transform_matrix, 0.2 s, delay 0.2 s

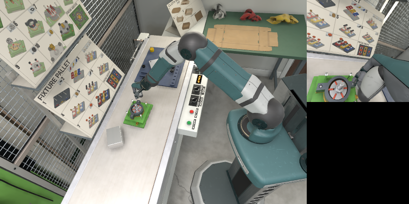R 534 -422 147, 20 12 -97, 48 -88 -1, 0, tips 21 44 81, 18 48 125, 6 43 75. Base. Camera 425 347 1077, 1 -61 -79, -98 13 -12
matrix: 0.856 0.477 0.201 0.534 0.462 -0.879 0.120 -0.422 0.234 -0.010 -0.972 0.147; gripper: 0.000; thumb: 0.021 0.044 0.081; index: 0.018 0.048 0.125; middle: 0.006 0.043 0.075
base: 0.000 0.000 0.000

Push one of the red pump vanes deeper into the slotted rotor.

matrix: 0.745 0.666 0.031 0.544 0.662 -0.745 0.080 -0.408 0.077 -0.039 -0.996 0.146
